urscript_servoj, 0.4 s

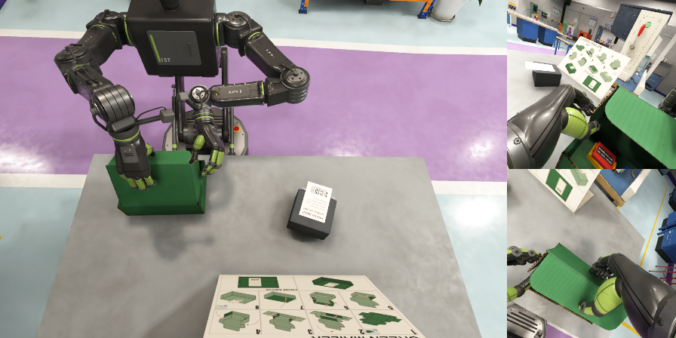R joints 109 0 -83 42 86 -96 39, 582 -3 990, -35 -3 -94, 94 4 -35, 61, tips 15 9 124, 21 84 125, 4 85 125, -12 85 122, -27 87 110. L joints 90 38 -93 124 16 -95 159, 558 112 932, 78 -41 -47, -53 -83 -15, 18, tips 17 -32 124, 20 -66 125, 4 -63 125, -13 -60 121, -28 -61 110. Torso joints 251. Base. Camera 939 256 1657, -46 2 -89, 1 100 2
servoj([1.8993, -0.0043, -1.4404, 0.7280, 1.5015, -1.6819, 0.6842]) # right
rq_move(94) # right
set_thumb([0.015, 0.009, 0.124]) # right
set_index([0.021, 0.084, 0.125]) # right
set_middle([0.004, 0.085, 0.125]) # right
set_ring([-0.012, 0.085, 0.122]) # right
set_little([-0.027, 0.087, 0.110]) # right
servoj([1.5761, 0.6688, -1.6215, 2.1617, 0.2713, -1.6553, 2.7755]) # left
rq_move(207) # left
set_thumb([0.017, -0.032, 0.124]) # left
set_index([0.020, -0.066, 0.125]) # left
set_middle([0.004, -0.063, 0.125]) # left
set_ring([-0.013, -0.060, 0.121]) # left
set_little([-0.028, -0.061, 0.110]) # left
set_torso([0.251])
set_base([0.000, 0.000, 0.0000])

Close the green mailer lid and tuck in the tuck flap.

servoj([1.8959, 0.0006, -1.4413, 0.7401, 1.5001, -1.6788, 0.6904]) # right
rq_move(98) # right
set_thumb([0.015, 0.010, 0.124]) # right
set_ring([-0.012, 0.085, 0.121]) # right
set_little([-0.027, 0.087, 0.109]) # right
servoj([1.5516, 0.7835, -1.5443, 2.3396, 0.2893, -1.7337, 2.7346]) # left
rq_move(210) # left
set_thumb([0.015, -0.031, 0.125]) # left
set_index([0.020, -0.064, 0.125]) # left
set_ring([-0.013, -0.063, 0.121]) # left
set_little([-0.027, -0.066, 0.109]) # left
set_torso([0.252])
set_base([0.000, 0.000, 0.0001])
